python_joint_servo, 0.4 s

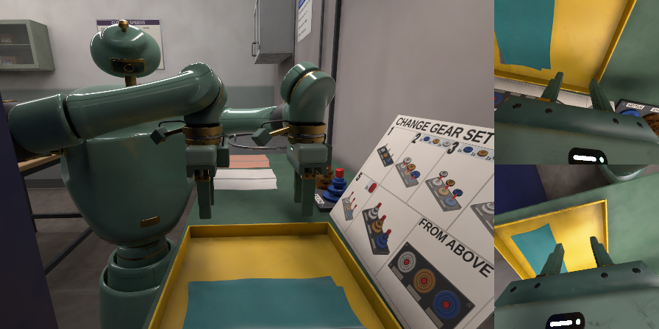R joints 112 6 -81 79 -129 126 -27, 533 17 117, 0 0 -100, -83 55 0, 50. L joints 108 23 -74 66 136 -136 -30, 634 169 116, 0 1 -100, -83 55 1, 50. Torso joints 199. Base. Camera 960 -193 322, -79 56 -26, 58 81 -1
right.servo_j([1.958, 0.104, -1.418, 1.371, -2.255, 2.191, -0.471])
right.gripper.move(0.050)
left.servo_j([1.879, 0.396, -1.299, 1.153, 2.372, -2.366, -0.520])
left.gripper.move(0.050)
torso.move(0.199)
base.move(0.000, 0.000, 0.000)

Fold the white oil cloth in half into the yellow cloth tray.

right.servo_j([1.958, 0.105, -1.418, 1.372, -2.255, 2.192, -0.470])
left.servo_j([1.879, 0.397, -1.299, 1.156, 2.372, -2.365, -0.519])
base.move(-0.098, 0.057, 0.001)
